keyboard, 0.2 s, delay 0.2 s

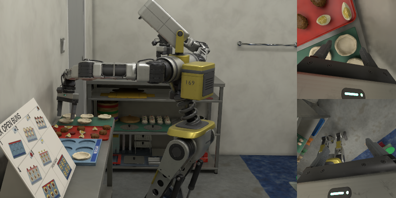R 98 294 2269, 0 100 0, 52 0 85, 110. L -415 520 1946, -9 98 -15, -83 0 55, 85. Camera 1429, 1 21 98, 100 -3 0

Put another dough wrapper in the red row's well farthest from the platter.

L> f3
